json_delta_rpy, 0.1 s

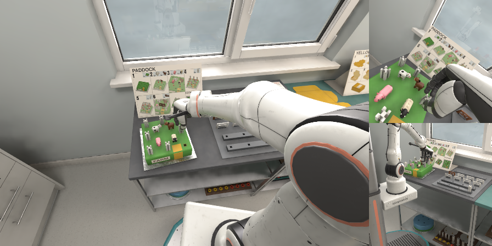R 518 260 137, -1 7 -100, 90 43 2, 19, tips 21 43 177, 34 83 179, 9 85 178, -14 61 80, -31 59 72. Base. Camera 18 169 744, 64 9 -76, 14 -99 0

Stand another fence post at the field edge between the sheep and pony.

{"arm": {"position": {"x": 1.3, "y": -11.7, "z": 10.6}, "grip": 0.22, "thumb": {"thumb_x": 0.0, "thumb_y": -5.3, "thumb_z": -1.0}, "index": {"index_x": -0.1, "index_y": 9.8, "index_z": -1.0}, "middle": {"middle_x": 0.0, "middle_y": 6.8, "middle_z": -1.0}, "ring": {"ring_x": 0.2, "ring_y": -3.4, "ring_z": 4.4}, "little": {"little_x": 0.4, "little_y": -2.0, "little_z": 3.9}}}
